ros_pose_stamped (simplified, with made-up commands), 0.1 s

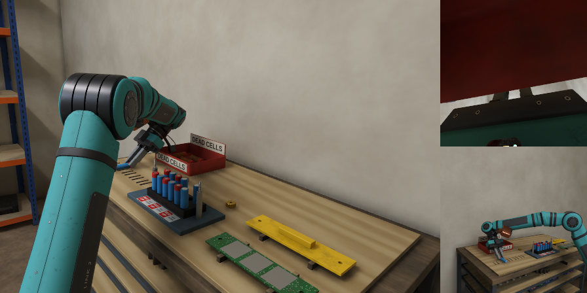R 788 167 29, -57 45 -68, -62 -78 0, 19. Base. Camera -169 -297 377, 95 16 -26, 18 -98 5
pose: {position: {x: 0.7879, y: 0.1668, z: 0.0288}, orientation: {x: -0.866, y: 0.302, z: 0.377, w: 0.131}}
gripper: {position: 0.0190}
base: {forward: 0.0000, left: 0.0000, turn_left: 0.000}

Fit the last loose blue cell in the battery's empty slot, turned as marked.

gripper: {position: 0.0066}
base: {forward: 0.0000, left: 0.0001, turn_left: 0.000}
